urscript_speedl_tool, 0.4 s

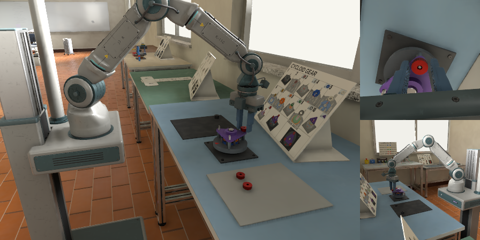R 226 354 849, 0 100 0, 63 0 -78, 32. Base. Camera 441, 0 36 93, 100 1 0

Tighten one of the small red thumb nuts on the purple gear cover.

speedl(in_tool([0.000, 0.000, 0.000, -0.01, 0.00, -2.07]), a=5)
rq_move(181)
set_base([0.000, 0.000, 0.000])
